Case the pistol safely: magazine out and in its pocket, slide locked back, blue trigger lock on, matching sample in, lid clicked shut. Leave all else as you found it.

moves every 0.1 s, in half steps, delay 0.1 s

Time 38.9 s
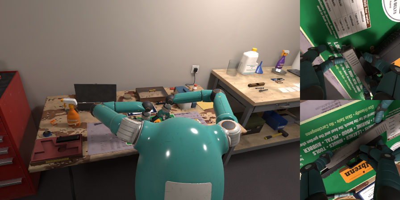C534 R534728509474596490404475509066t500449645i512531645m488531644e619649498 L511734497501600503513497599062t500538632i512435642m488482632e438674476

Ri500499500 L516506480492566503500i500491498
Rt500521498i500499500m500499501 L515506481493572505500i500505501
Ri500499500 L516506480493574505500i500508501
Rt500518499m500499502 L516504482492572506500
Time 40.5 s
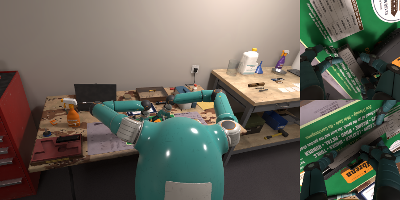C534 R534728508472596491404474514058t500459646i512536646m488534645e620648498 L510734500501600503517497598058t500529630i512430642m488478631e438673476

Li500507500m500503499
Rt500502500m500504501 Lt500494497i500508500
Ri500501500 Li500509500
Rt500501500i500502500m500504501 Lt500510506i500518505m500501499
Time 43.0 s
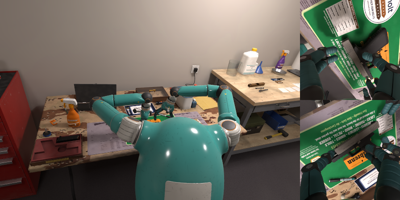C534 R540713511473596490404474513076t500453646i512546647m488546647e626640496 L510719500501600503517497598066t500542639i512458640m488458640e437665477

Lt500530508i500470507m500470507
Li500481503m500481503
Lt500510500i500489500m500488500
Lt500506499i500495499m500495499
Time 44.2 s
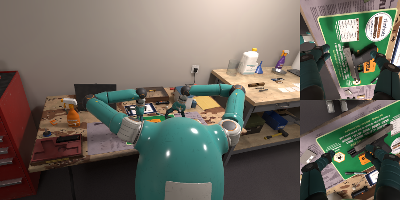C534 R562707505480598493402480510076t500453646i512546647m488546647e641634489 L498712499500600503484497599098t500559646i512445646m488443647e430658471

R599476475501494490500e571478446 L421500495500438500500t500494500i500513500m500512500
R601476473502494489500e571484440 L421498495499438501500t500492500i500512500m500512500
R602474475502496489500e569484433 L419498493497438500500t500492500i500512500m500512500
R602476475501496490500e568486426 L419498493499440499500t500491500i500512500m500512500
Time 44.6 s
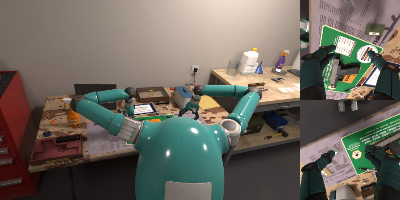C534 R587701499487599495401488505076t500453646i512546647m488546647e662629473 L478712498499600502436498577073t500550646i512461646m488459647e418650453

R602474474502496491500e562488421 L419498493499438499500t500491500i500512500m500512500
R601476473504496490500 L420498492500438500500t500491500i500512500m500512500
R601476473504496490500 L420498492500438500500t500491500i500506500m500512500
R599476475504496490500 L420498492499440499500t500488500i500505500m500505500
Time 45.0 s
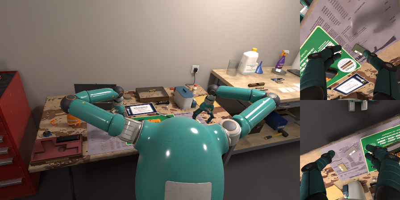C534 R609695494494600498400494502076t500453646i512546647m488546647e675627454 L460711496499600501408499539049t500540646i512474646m488473647e413641439

R599476475502496489500 L419498493499440499500t500488500i500504500m500505500
R597476475501496490500 L423498495500442500500t500488500
R563484485501496493500 L452500496500462500500t500497499i500503499m500504499
L483500498t500490497i500509498m500509498
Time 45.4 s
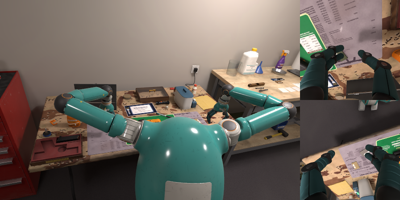C534 R628691489499600500400499499076t500453646i512546647m488546647e682628439 L446711495500600500400500503032t500527646i512478646m488478647e412634431

R501500501 Lt500498500i500501500m500501500
Lt500490498i500505499m500506499
Lt500500501i500496501m500496501
B503503509
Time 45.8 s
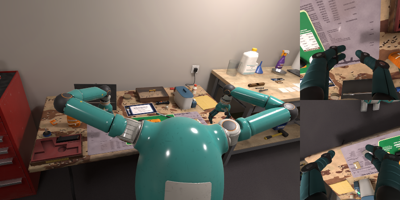C534 R629690489500600500400500498076t500453646i512546647m488546647e682628437 L445711495500600500400500500020t500520644i512482645m488483646e412633430

B507509525
B512515543
B515519554
Lm500499500 B517521559
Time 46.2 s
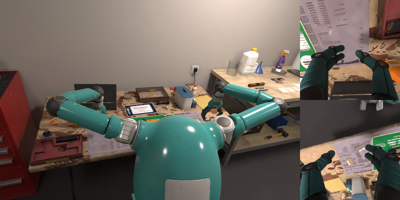C534 R615690500500600500401500489076t500453646i512546647m488546647e675628449 L432711489500600500400500491027t500522645i512479646m488479647e407633423

B516520556
B513517546
B508511530
B503504512
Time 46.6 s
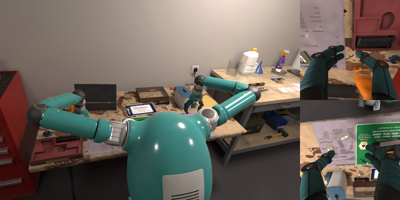C534 R589690515501600500403501474076t500453646i512546647m488546647e656628476 L410711476500600500403500476027t500523645i512479646m488478647e395633406

hold
hold
hold
hold
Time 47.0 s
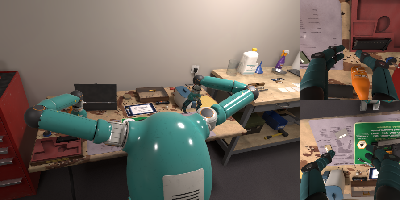C534 R589690515500600500404500473076t500453646i512546647m488546647e653628478 L410711474500600500403500475027t500523645i512479646m488478647e394633404

hold
hold
L494500502
L461500506
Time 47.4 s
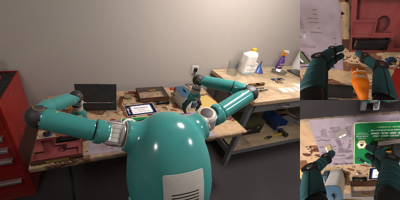C534 R588690515500600500404500473076t500453646i512546647m488546647e653628478 L409711475500600500403500475027t500523645i512479646m488478647e394633404

L427502511
L410502515
L407502514
L407502514
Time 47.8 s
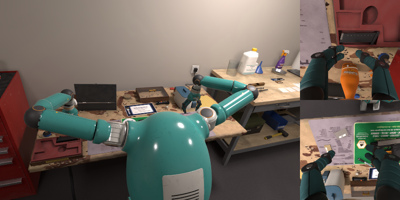C534 R588690515500600500404500473076t500453646i512546647m488546647e653628478 L391711478501600500403501475027t500523645i512479646m488478647e393635405

L407502514
L408502516
L408502516
L408502516
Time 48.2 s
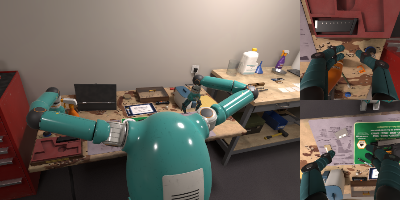C534 R588690515500600500404500473076t500453646i512546647m488546647e653628478 L371712481501600500403501475027t500523645i512479646m488478647e392641410

L408502516
L412504514
L419506514
L452504510
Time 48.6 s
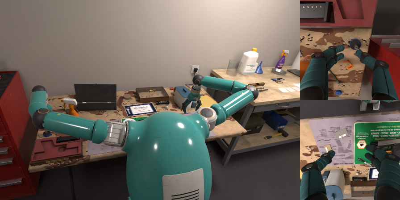C534 R588690515500600500404500473076t500453646i512546647m488546647e653628478 L352713484501600501403501475027t500523645i512479646m488478647e392650421

hold
hold
hold
L497534499
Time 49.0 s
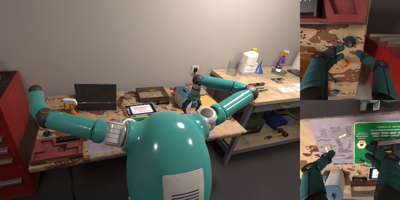C534 R588690515500600500404500473076t500453646i512546647m488546647e653628478 L350713485500600501403500475027t500523645i512479646m488478647e392651423

L496566498
L497572499
L498558501
L500544500
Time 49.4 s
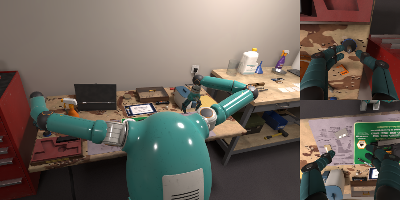C534 R588690515500600500404500473076t500453646i512546647m488546647e653628479 L349727484500600500403500475027t500523645i512479646m488478647e392657424

L500528500
L500514500
hold
hold
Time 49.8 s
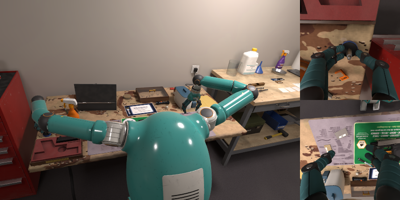C534 R588690515500600500404500473076t500453646i512546647m488546647e653628479 L349731484500600501403500475027t500523645i512479646m488478647e393658424

hold
Lt500496500i500504500m500505500
hold
Lt500496500i500504500m500505500
Lt500496500i500504500m500505500
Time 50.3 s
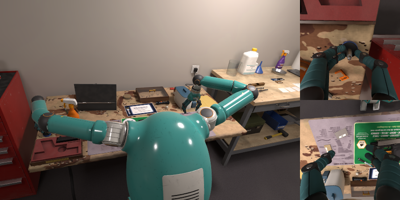C534 R588690515500600500404500473076t500453646i512546647m488546647e653628479 L349731484500600501403500475020t500519645i512482646m488482647e393658424

Lt500496500i500504500m500505500
Lt500496500i500504500m500505500
Lt500496500i500504500m500505500
Lt500496500i500504500m500505500
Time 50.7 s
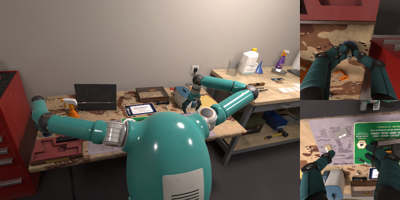C534 R588690515500600500404500473076t500453646i512546647m488546647e653628479 L349731484500600501403500475010t500514645i512486646m488488647e393658424

Lt500496500i500504500m500505500
Lt500498500i500504500m500505500
Lt500501500i500505500m500501500
Li500505500
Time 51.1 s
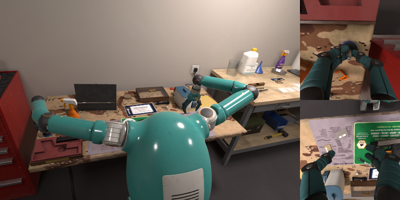C534 R588690515500600500404500473076t500453646i512546647m488546647e653628479 L349730484500600501403500475005t500513646i512491647m488491647e393658424

Li500505500
Lt500496499i500501499m500504499
Lt500495498
Lm500504499
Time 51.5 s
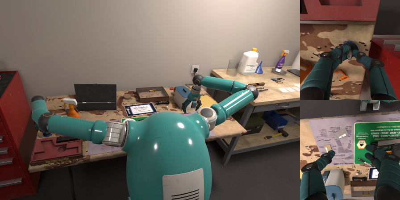C534 R588690515500600500404500473076t500453646i512546647m488546647e653628479 L349731484500600501403500475004t500513645i512493647m488492647e393658424

L500494500t500496499i500501499
L500482500i500502499
L500464500
L500444500
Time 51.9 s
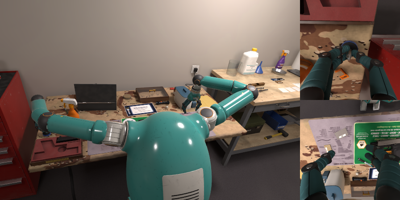C534 R588690515500600500404500473076t500453646i512546647m488546647e653628479 L349727484500600500403500475003t500512645i512492646m488492647e392657424

L502424499
L505412497
L518424484500506500500
L541452464500516500500
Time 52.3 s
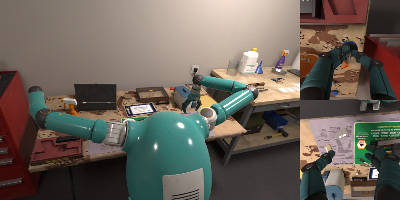C534 R588690515500600500404500473076t500453646i512546647m488546647e653628478 L351710483500600501403500477003t500512645i512492646m488492647e392648419

L561476444497524499500
L574492434499528498500
L582500431499530498500
L583502430499530498500
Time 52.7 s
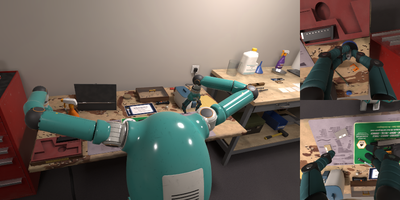C534 R588690515500600500404500473076t500453646i512546647m488546647e653628479 L364707471499600500400499494003t500512645i512492646m488492647e393637406

L581500429501530497500e538420440
L581500429501530497500e542430442
L570514439501526497500
L552540455499520498500
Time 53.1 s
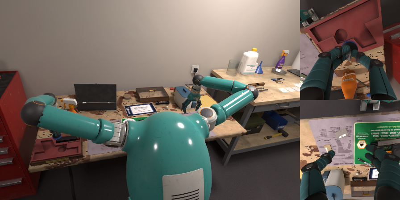C534 R588690515500600500404500473076t500453646i512546647m488546647e653628479 L381707456499600501401499516003t500512645i512492646m488492647e401619392

L529542474499512498500
L511522491
L502504499
hold
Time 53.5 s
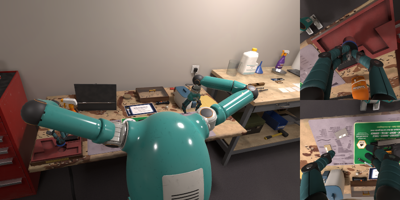C534 R588690515501600500404500473076t500453646i512546647m488546647e653628479 L387714451500600500403500523003t500512645i512492646m488492647e404616389

hold
L499516498
L499532498
L499538498
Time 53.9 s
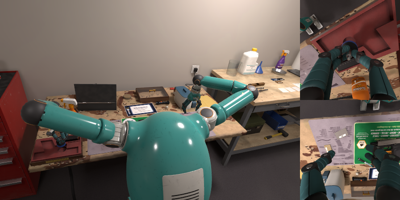C534 R588690515500600500404500473076t500453646i512546647m488546647e653628479 L387717451500600500403500523003t500512645i512492646m488492647e403617390

L500538500
L502532499
L502526499
L500520500
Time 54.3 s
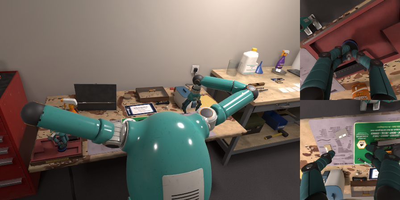C534 R588690515500600500404500473076t500453646i512546647m488546647e653628478 L387725451500600500403500523003t500512645i512492646m488492647e400620393

L498516501
L500516500
L500514500
hold
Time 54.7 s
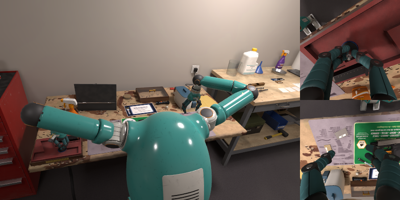C534 R588690515500600500404500473076t500453646i512546647m488546647e653628478 L387728451500600500403500523003t500512645i512492646m488492647e399622394

hold
hold
L500500500t500498499i500501500m500503499
Lt500501499i500497500m500498499
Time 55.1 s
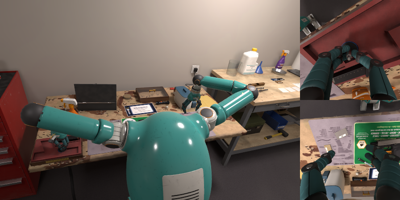C534 R588690515500600500404500473076t500453646i512546647m488546647e653628478 L387729451500600500403500523003t500512645i512492646m488492647e399622394

Lt500505500i500493500m500493499
Lt500506500i500492500m500491499
Li500493500m500492500
hold
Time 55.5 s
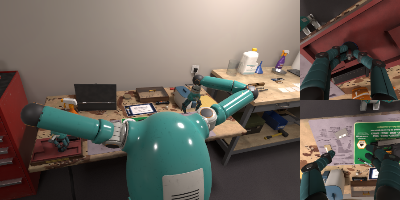C534 R588690515500600500404500473076t500453646i512546647m488546647e653628479 L387728451500600500403500523015t500517645i512485646m488487645e399622394

Lm500494501
hold
Lm500494502
L503502501m500493502
L503500501
L503496501m500493502
L503486501m500492503
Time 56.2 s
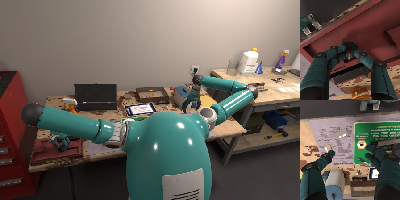C534 R588690515500600500404500473076t500453646i512546647m488546647e653628479 L387728451500600500403500523018t500518645i512483646m488485646e399622394

L502474499
L500454500m500494502
L500436500m500502499
L500444500m500504498
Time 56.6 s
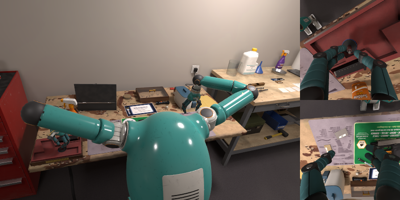C534 R588690515500600500404500473076t500453646i512546647m488546647e653628479 L387718451500600500403500523021t500518645i512483646m488478648e402617391

L500474500m500504499
hold
L500500500m500502500
Lm500501500
L516494511500510500500t500509500i500491500m500492500e496508498
